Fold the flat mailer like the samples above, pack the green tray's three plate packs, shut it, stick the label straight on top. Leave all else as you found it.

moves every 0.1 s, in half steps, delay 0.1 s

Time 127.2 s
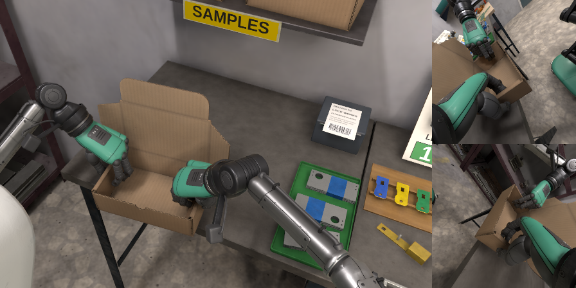C545 R494664368511595530405501531015t515529623i523559623m506559623r490540561l479540556e557609280 L447664386500600502404500528006t514465623i523444624m506445623r490457554l478458551e381647332

R506504499502498508500t504539480r500501497l500501498
R508504500501498506500
R508504498499496506500i499485494m500484493l500501498
R510504500499496506500
R510504500501498506500t504535482i498483493m499483492r499501499l500501498
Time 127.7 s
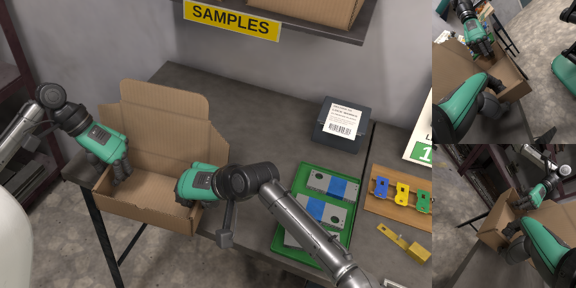C545 R495664368504595532404494528014t515533622i522561624m506561623r490541557l478541553e558610276 L447664386500600502404500528006t514465623i523444624m506445623r490457554l478458551e381647332

R508506500500500502500
hold
Ri498482492m500482490r500502499
hold
R506504501
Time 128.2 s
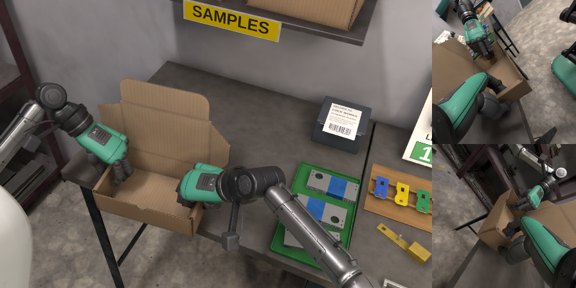C545 R496664367500594533404491527013t514534622i522562624m504561624r490542556l478542551e559611275 L447664385500600503404500528006t514465623i523444624m506445623r490457554l478458551e381647332

R508504500503498505500
R510504498510494510500t503534483
R510504498513492514500
R510502498515492513500
R510502498515492515500t503532484i499480492
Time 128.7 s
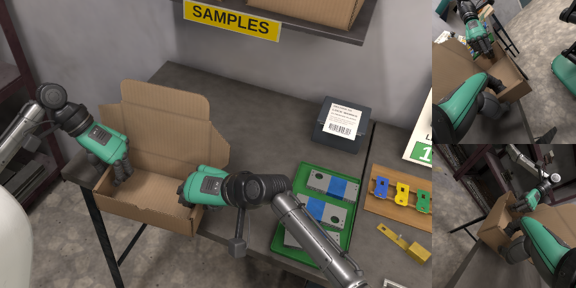C545 R496664367493592538404483523013t515535622i521563624m507562624r490543556l478542551e559614272 L447664385500600503404500529006t514465623i523444624m506445623r490456554l478458551e381647332

R509502496515492515500
R509502496515492515500t502530485i499479491m498480489
R510502498515492515500
hold
hold
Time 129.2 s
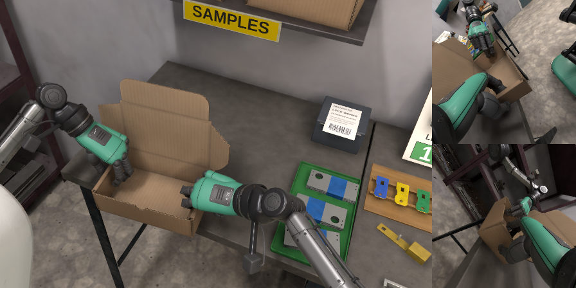C545 R496663367479585549406468514012t514537621i523565625m501562624r490543556l478542551e559620266 L447664385501600503404500529006t514465623i523444624m506444623r490456554l478458551e381647332

hold
hold
R506500499503496505500t502528486i497478490m505480488
R508500498506494511500
R508502498507494513500e496514491
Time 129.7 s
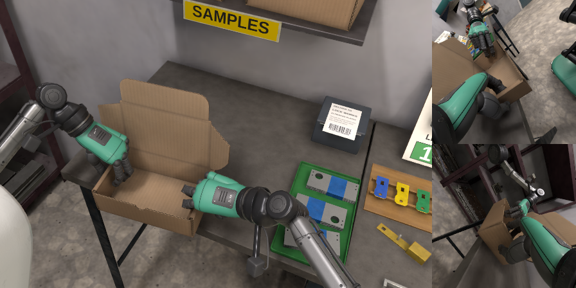C545 R496663367476583550407466512012t514537621i523565625m501562624r490543556l478542551e559622265 L447664385501600503404500529006t514465623i523444624m506444623r490456554l478458551e381647332

R508502498507492513500t500527487i497477490
R508500498507492513500
R508500498508492511500
R508500498506494507500
hold
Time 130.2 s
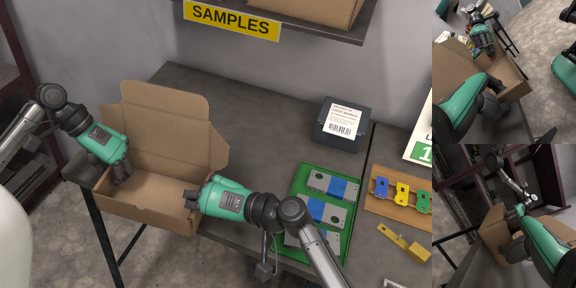C545 R497663367465576554410456504012t515537621i522565625m506563625r490543556l478542551e557626263 L447664385500600503404500529006t514465623i523444624m506444623r490456554l478458551e381647332

Rt499526488
hold
hold
R504502501487502495500t497519492i499482493m499483491
R503504504475506487500t496512496i500485495m500487493
R502506508465506480500t495507498i500488496m500489495
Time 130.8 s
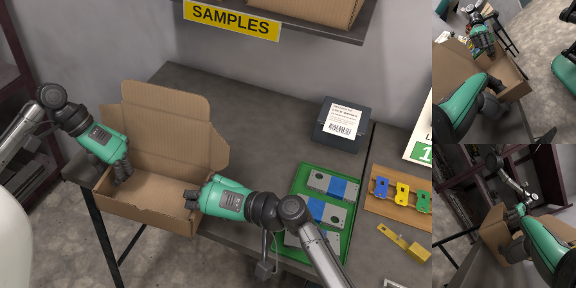C545 R497664367467580550409458507012t514537621i523565625m505563625r490543556l478542551e557625264 L447664385500600503404500529006t514465623i523444624m506444623r490456554l478458551e381647332

R502510508463506481500t495505498i499490496m500490495
R502516510463506479500t496504499i499488496m500491496
R502520510463508479500t497504499i499490496e491462549
R502522512463508477500t499504499i499491497m500492497
R504526511463508477500t500504499i499492498m500494498
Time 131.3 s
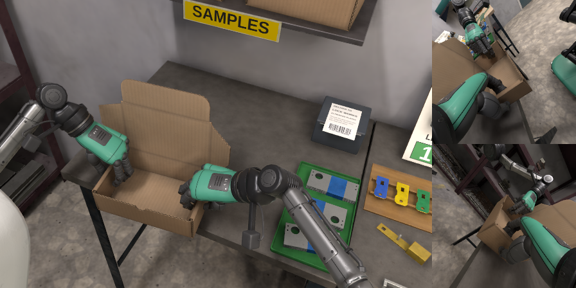C545 R496664367484595525405478522015t511533622i523563624m507562623r490543556l478542551e557615275 L447664385500600503404500529006t514465623i523444624m506444623r490456554l478458551e381647333

R504528511461508477500t501505499i499494498
R506528509463508479500
R507524507474506485500t502506499i499494498
hold
Rt505511497i500498500m499495499
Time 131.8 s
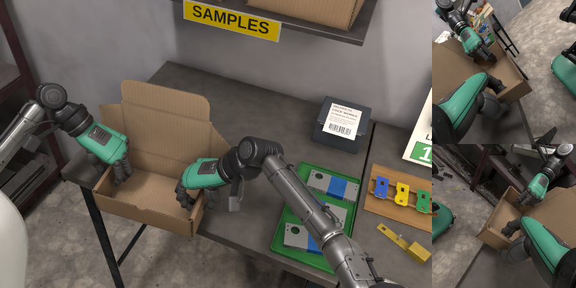C545 R495666368499600501405499530018t511530623i523563623m507563623r490543556l478542551e552609287 L447664385500600503404500529006t514465623i523444624m506444623r490456554l478458551e381647332

hold
Rt504510497
R513524502
R514526499
R516528499
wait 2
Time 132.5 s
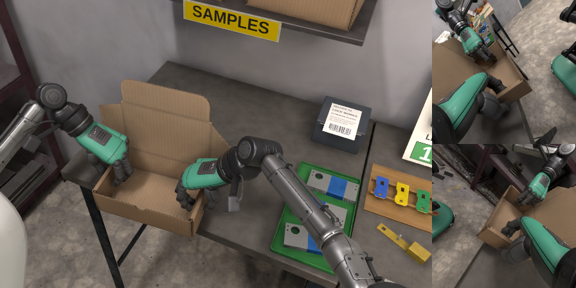C545 R496666368500600502404499529018t512531623i524564624m507564624r490544555l478542551e551609287 L447664385500600503404500529006t514465623i523444624m506444623r490456555l478458551e381647333

R504530501
R495532505
R493532504
R496530503
hold
hold
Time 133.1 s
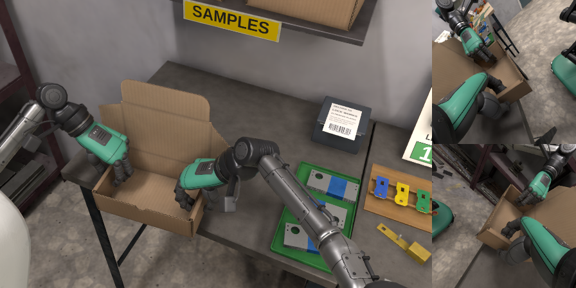C545 R495667368501600502405500530019t513528623i523562623m506562623r490543554l478542550e551609288 L447664385500600503404500529006t514465623i523444624m506444623r490456554l478458551e381647333

R512530498
R522532496
R524534495
R522534496
Lt503487496i499503499m500504499
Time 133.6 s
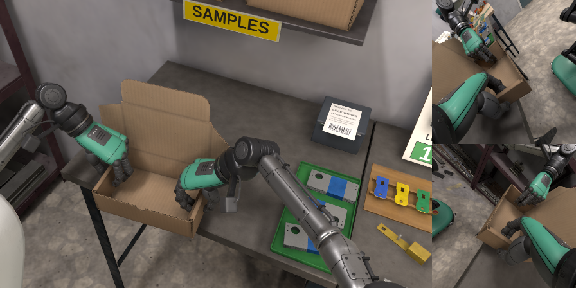C545 R495667368501600503404500529019t514529623i524563624m506563623r490544554l478542551e551609287 L447664385501600503404500529006t514464623i523444624m506444623r490456555l478458551e381647333

hold
hold
R508538498
R496540503
R496540503e493510506
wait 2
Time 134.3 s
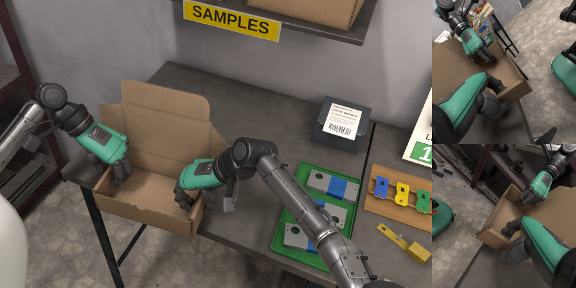C545 R495667369502600503405501530020t514527623i523562623m506562623r490543553l478542550e551609288 L447664385500600503404499529005t514465623i522444624m506444624r490456554l478458551e381647333

Rt502515497i499498500m500497500
hold
R509536496t503522494i499494499m499493499
R521538494t504527491i499492498m499491497
R525538493t504528490i499491497m499490496
R525540493t504528490i499490497m500489496
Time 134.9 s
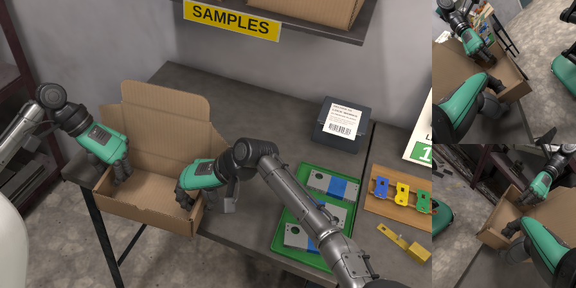C545 R495667369501600503404500529019t514528624i523562624m506562624r490543553l478542551e551609288 L447664385501600502404500529005t514464623i522444624m506444624r490456555l478458551e381647333

hold
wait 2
R517552494489504504500
R513560493485506505500
R513562491485506505500
R514562491485504505500
